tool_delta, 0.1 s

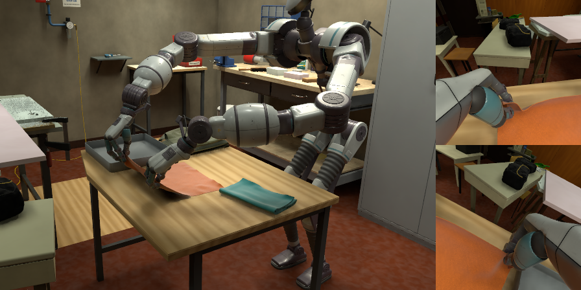R -362 571 1565, 19 98 -3, -80 14 -59, 0, tips 19 51 153, 31 62 155, 5 63 156. L -198 575 1344, -23 87 43, 73 -13 67, 0, tips 23 -54 151, 32 -71 155, 7 -64 152. Base. Camera 1372, 1 31 95, 100 -3 0

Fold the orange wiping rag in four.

R500496499499500500500t506532486i497478490m502487493 L500504498501500502500t502477489i497521490m500505498 B500500500
